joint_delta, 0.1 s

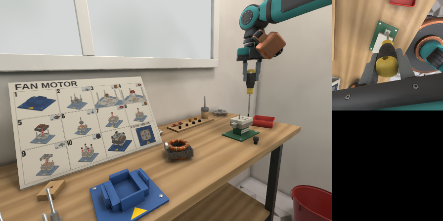R joints -1 -14 105 0 89 -135, 516 6 235, 0 -1 -100, -69 -72 1, 32. Camera 72 581 262, 90 -38 -22, -40 -91 -5

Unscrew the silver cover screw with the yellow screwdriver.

R502502498506499817491
